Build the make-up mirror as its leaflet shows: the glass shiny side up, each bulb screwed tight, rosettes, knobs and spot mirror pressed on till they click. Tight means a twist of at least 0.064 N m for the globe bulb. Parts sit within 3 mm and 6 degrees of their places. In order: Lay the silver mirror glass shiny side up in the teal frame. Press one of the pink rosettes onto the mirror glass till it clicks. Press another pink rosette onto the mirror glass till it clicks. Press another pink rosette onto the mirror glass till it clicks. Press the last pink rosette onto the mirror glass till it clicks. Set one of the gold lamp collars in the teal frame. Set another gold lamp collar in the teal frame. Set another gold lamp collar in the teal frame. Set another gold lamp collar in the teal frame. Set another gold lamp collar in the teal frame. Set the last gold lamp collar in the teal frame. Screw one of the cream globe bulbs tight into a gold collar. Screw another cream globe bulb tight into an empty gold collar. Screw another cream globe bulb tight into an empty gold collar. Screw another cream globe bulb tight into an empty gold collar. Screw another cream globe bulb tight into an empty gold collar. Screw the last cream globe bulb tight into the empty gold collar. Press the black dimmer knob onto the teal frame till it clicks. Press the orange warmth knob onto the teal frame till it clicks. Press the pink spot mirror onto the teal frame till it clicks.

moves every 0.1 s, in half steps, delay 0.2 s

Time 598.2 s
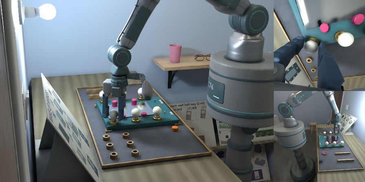C520 R484654589501600499598499481045e535512611

hold
R503496500502506501500
R503496497500528500500
R501496493500556500500
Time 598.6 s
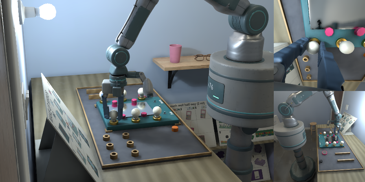C520 R483654590501600499600499495032e535512612

R498496490500582500500
R496496489500598500500
R493496489500604500500
R492496491499606502500
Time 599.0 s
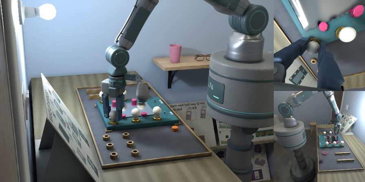C520 R482654588501600501586499450032e535513610

R489496494499606502500
R487496497499606502500
R487496500500608503500
R487496503500608503500
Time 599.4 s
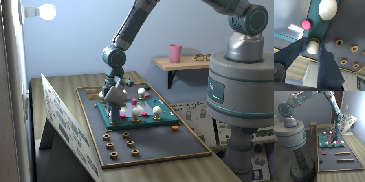C520 R479654586502600500523500403032e534515609

R489496507500606503500
R490496510502606501500
R491496514500608500500
R494496516500608500500
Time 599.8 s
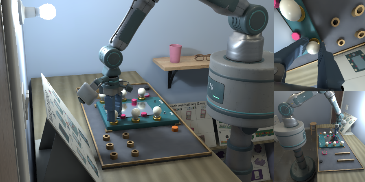C520 R476654586501600500445500416032e533516610

R497498516503606500500
R500498518503606500500
R503496518503606500500
R507498516501602498500
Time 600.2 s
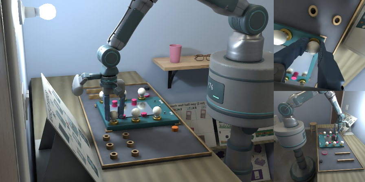C520 R474654589501600499402500483032e532517612

R507496514501578498500
R508498509501548498500
R506498505500524500500
hold
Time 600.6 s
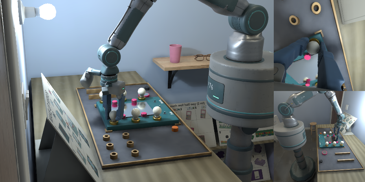C520 R474654592500600499411501546033e532516613

hold
hold
R504498501501500498514
hold
hold
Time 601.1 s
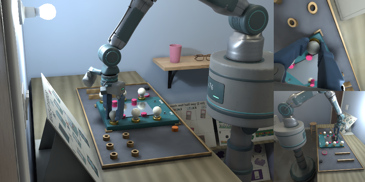C520 R474654592500600499414501552032e532516613

hold
R503496503
R499496504
R499488504
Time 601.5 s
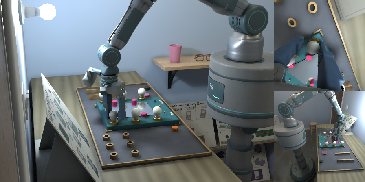C520 R474654592501600500415501552046e532516613

R499474502
R502458507499502502500
R506442518
R512442539500506500489
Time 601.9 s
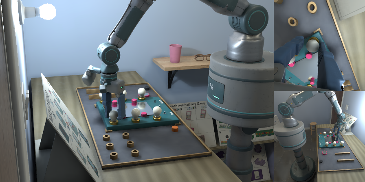C520 R474652593501600500415501552046e532515614

R522454562500510500500
R529470584500514500500
R533480595502516501500
R535484599503518500500
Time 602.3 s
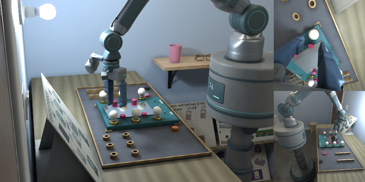C520 R476641600500600499417500556039e537505620

R537486600501518498500
R535488602501518498500
R535490602501516498500
R535492599500516500500
